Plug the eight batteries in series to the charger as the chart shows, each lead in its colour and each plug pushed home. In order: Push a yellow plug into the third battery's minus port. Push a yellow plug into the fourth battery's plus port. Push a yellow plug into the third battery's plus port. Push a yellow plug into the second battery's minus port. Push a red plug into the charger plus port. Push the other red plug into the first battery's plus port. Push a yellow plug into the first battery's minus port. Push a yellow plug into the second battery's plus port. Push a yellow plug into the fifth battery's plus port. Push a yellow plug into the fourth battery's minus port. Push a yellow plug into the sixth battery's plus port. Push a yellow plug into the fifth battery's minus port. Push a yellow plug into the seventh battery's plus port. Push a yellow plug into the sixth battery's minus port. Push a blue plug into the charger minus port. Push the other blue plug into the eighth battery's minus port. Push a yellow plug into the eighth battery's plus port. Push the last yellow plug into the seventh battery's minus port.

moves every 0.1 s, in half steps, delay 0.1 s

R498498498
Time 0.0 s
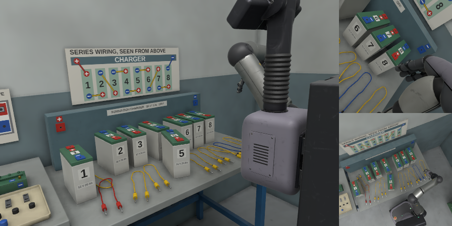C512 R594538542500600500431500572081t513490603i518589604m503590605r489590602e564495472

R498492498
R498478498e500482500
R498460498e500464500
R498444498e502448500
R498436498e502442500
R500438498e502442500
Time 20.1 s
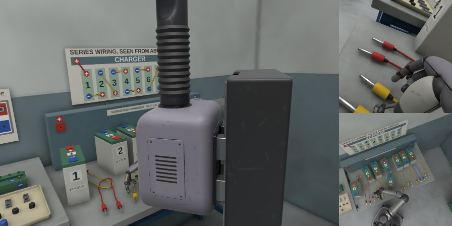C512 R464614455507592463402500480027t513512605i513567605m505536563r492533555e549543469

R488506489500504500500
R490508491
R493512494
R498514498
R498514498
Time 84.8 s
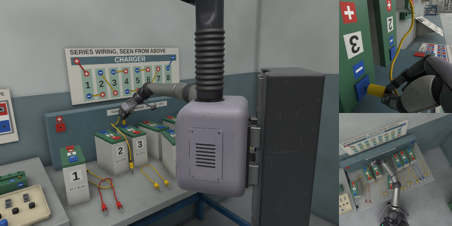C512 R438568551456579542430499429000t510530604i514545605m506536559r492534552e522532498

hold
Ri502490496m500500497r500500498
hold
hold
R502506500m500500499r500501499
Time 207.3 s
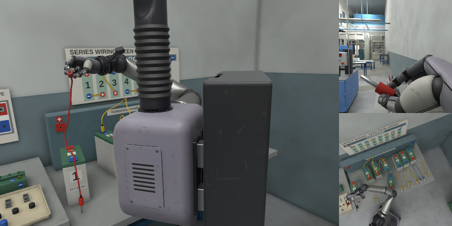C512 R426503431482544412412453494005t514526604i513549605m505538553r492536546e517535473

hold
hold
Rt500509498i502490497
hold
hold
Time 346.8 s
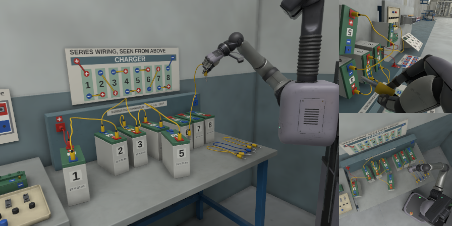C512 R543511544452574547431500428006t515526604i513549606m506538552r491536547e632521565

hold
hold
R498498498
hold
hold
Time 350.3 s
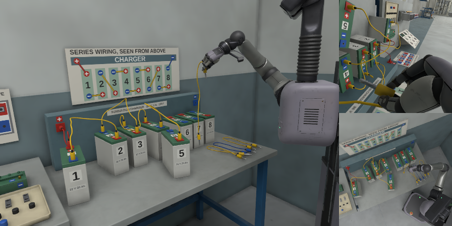C512 R542509544450571550430500429006t514525604i514548605m506538552r491536547e631521565

hold
hold
hold
hold
hold
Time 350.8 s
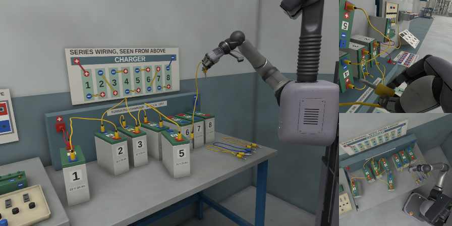C512 R542509544450571550430500429006t514525604i514548605m506538552r491536547e631521565

hold
hold
hold
hold
hold
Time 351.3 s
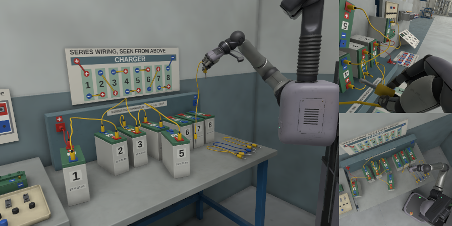C512 R542509544450571550430500429006t514525604i514548605m506538552r491536547e631521565

hold
hold
hold
hold
hold
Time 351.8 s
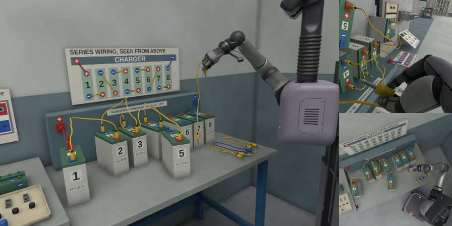C512 R542509544450571550430500429006t514525604i514548605m506538552r491536547e631521565

hold
hold
hold
hold
hold
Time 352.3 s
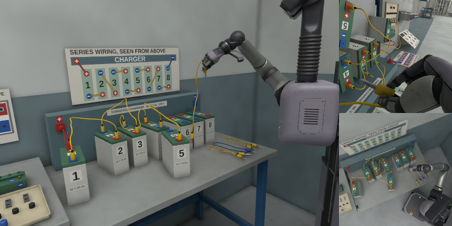C512 R542509544450571550430500429006t514525604i514548605m506538552r491536547e631521565

hold
hold
hold
hold
hold
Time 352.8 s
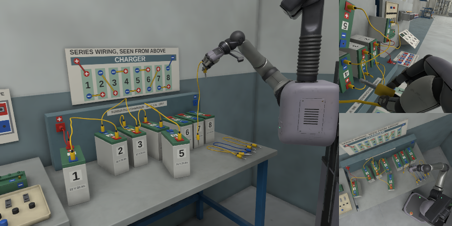C512 R542509544450571550430500429006t514525604i514548605m506538552r491536547e631521565

hold
hold
hold
hold
hold
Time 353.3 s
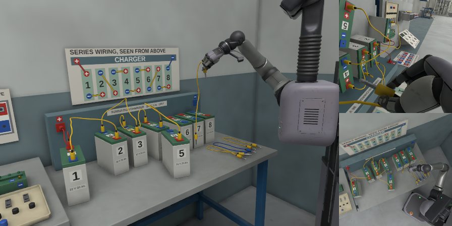C512 R542509544450571550430500429006t514525604i514548605m506538552r491536547e631521565

hold
hold
hold
hold
hold
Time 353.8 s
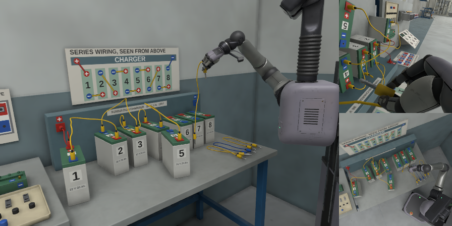C512 R542509544450571550430500429006t514525604i514548605m506538552r491536547e631521565

hold
hold
hold
hold
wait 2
R491500510502500502500
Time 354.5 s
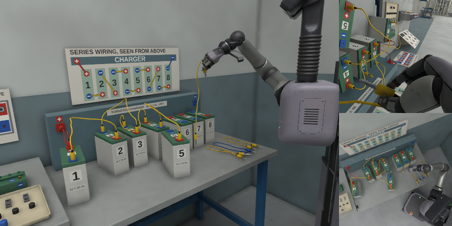C512 R542509544450571550430500429006t514525604i514548605m506538552r491536547e631521565

R480504526
R462510551503500503500
R446516574505500505500
R440530601507502506500
R440546620507502506500t502512497i502488496
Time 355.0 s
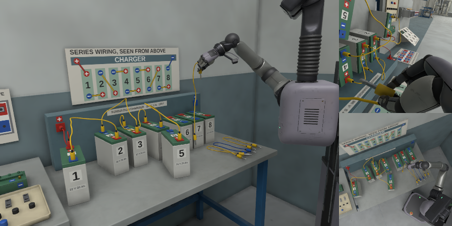C512 R536510553448569551430500429006t514525604i514548605m506538552r491536547e631522565

R444566629507502506500t502515496i502486495
R446582627506502508500t502517494i502484493
R443598614506502508500t502519494i503482492
R438610601508504508500t502520492i504480490
R429620578t502521492i504479490
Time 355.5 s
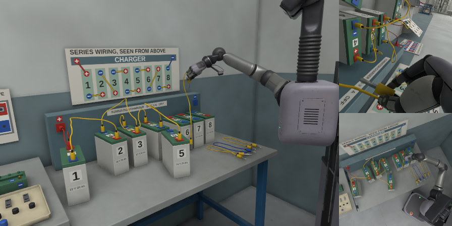C512 R524525577446565554429499429005t514525604i514548605m506538552r491536547e630526566

R422628556507502506500
R416634528507502506500
R412634509507502506500
R413622505505502505500e427518498
R420604510
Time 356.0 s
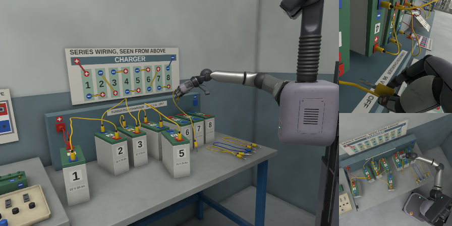C512 R508551587445560558428500431005t514526604i514548605m506538552r491536547e622528567

R436576520503500503500
R453548524
R474524517502500502500
Rt502515495i502485494
Rt501509498i501491497
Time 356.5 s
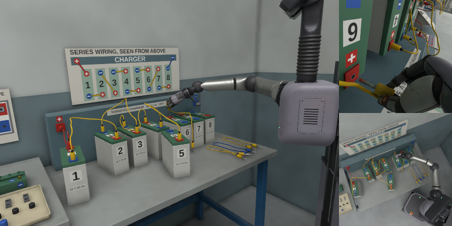C512 R497564591444559559428500431005t514526604i514548605m506538552r491536547e609531566

hold
hold
Rt501510497
R500500498
R502506498500500498500
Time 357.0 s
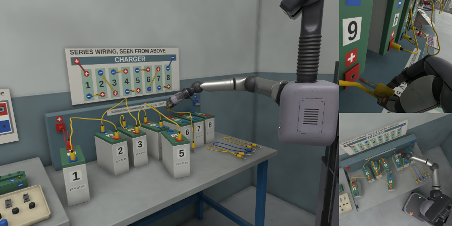C512 R497564591444559558428500431006t514525604i514548606m506538552r491536547e609532565

R502512498
R502516498
R502518498
R500516498
R501514496
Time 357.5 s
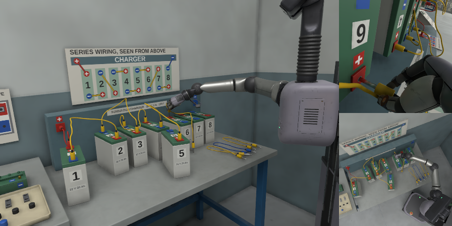C512 R497567592444559559428501431006t514525604i514548606m506538552r491536547e609532565

R501516496
R501520496
R500522498
R500524498t500512497i502488496
R500522498t501514496i502486495
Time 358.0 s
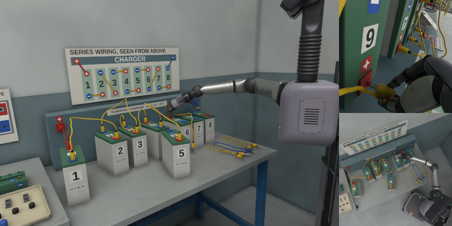C512 R497570591444559559428500431006t513525604i514548606m506538552r491536547e608533566

Rt501516495i502483493
Rt503519494i503481492
Rt504521493i504479491
Rt505523491i505477489
hold
